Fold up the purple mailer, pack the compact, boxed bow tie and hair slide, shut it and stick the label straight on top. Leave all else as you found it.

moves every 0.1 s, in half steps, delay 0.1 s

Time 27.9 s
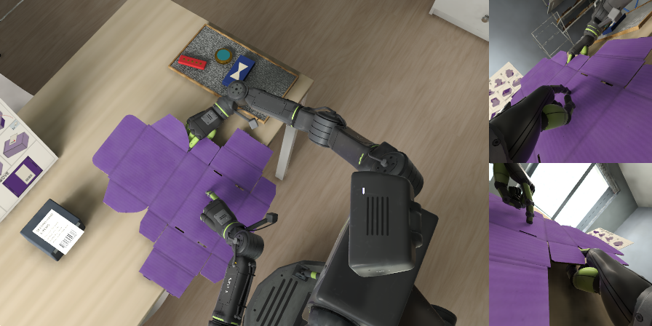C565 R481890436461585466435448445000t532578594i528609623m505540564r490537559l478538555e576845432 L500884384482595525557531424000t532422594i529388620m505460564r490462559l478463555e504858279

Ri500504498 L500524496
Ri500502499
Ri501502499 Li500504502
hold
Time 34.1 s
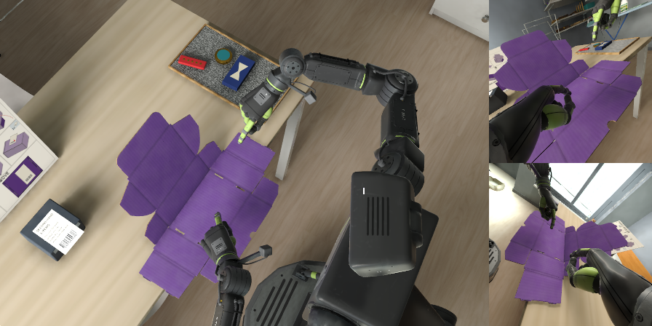C565 R526855438489599492425486435000t533578594i528610622m505540564r490537559l478538555e621819450 L507875364514592537555524420000t532422594i529391621m505460564r490462558l478463555e500848251

hold
R500498500
hold
hold
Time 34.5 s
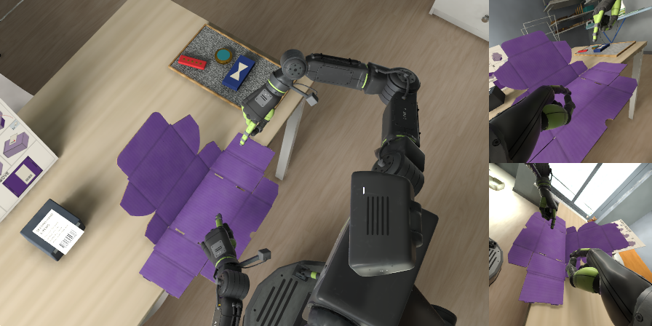C565 R527854437490599491425487435000t533578594i528610622m505540564r490537559l478538555e621818451 L508874363516591538555524420000t532422594i529390621m505460564r490462558l478463555e500848250

R500496496
R500496496
hold
L500498498
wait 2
Rt500493508i500503498m500500503
Rt500464528i497509494m500506524r500499511l500500502
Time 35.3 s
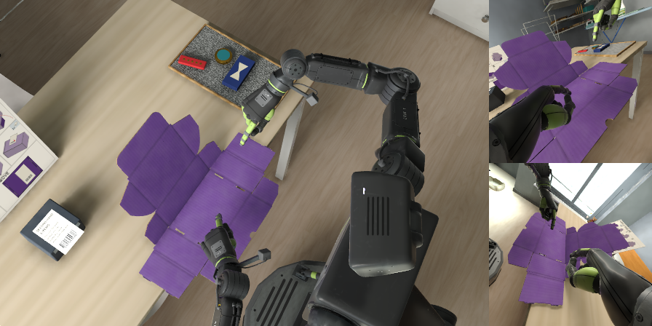C565 R527853437490599491425487435000t533578594i528610622m505540564r490537559l478538555e621818451 L508874363516591538555524420000t532422594i529390621m505460564r490462558l478463555e500848250

Rt493424531i495515490m499534548r498516543l500501527
Rt486401508i493515489m499579543r497560555l496532550
Rt484422491i495512490m499580522r496590535l491576536
Rt488452479i497506494r499575508l490582507
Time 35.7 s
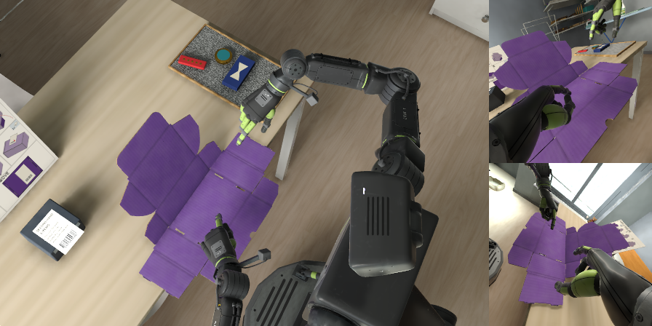C565 R527853437490599491425487435069t527512627i524624613m504569612r489550600l478538582e621818451 L508874363516591538555524420000t532422594i529390621m505460564r490462558l478463555e500848250

Rt498480487m500521494r501538491l496555483
Rt498492493m500510495r501514492l501519486
R500498496t500502503i500497503m500500502r500501501l502502498
R483502473502498498500t497528517i500488510m500490509r500492508l503492507 L511494485507502486500
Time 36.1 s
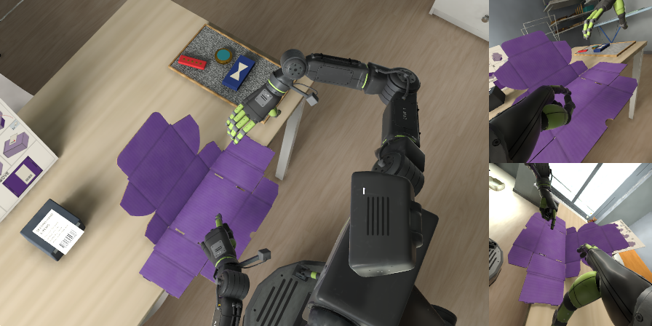C565 R527853437490599491425487435096t518464607i521630607m504626610r488625608l469620589e621818451 L508874363516591538555524420000t532422594i529390621m505460564r490462558l478463555e500848250

R465508444504494496500m500489510l502490509 L522488465518504471500
R452510425504492496500i500488509m500488509r500488508l501491507 L527484453522504461500
R450510423504494496500i500488508m500488508r500487508l500490508 L527484453524504459500
R452512423504494496500t500506501i500489507m500487506r500488506l500490507 L530484458524506459500
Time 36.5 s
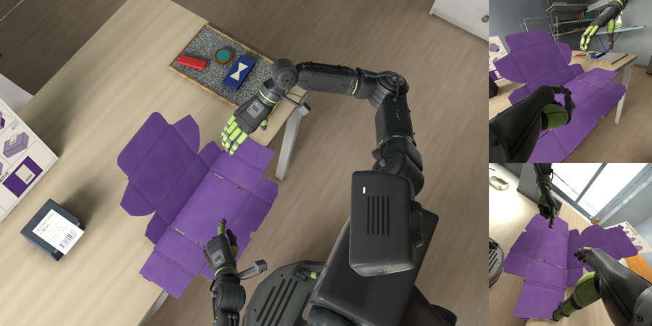C565 R521855427492599493427490432096t515490624i521618617m504617619r488617616l472611597e613823450 L512872358532583546557522421000t532422594i529390621m505460564r490462558l478463555e503843240

R452514425504492496500i500488506m500487503r500488504l500490506 L532486458524506459500
R454518427504488496500i500487504m500494501r500490501l500496502 L534492466524502459500
R456524429504484496500m500495500r500495500l500498501 L539500476524496459500
R460534434502480498500t500494499i500501500r500497500l500499501 L549512489526492461500
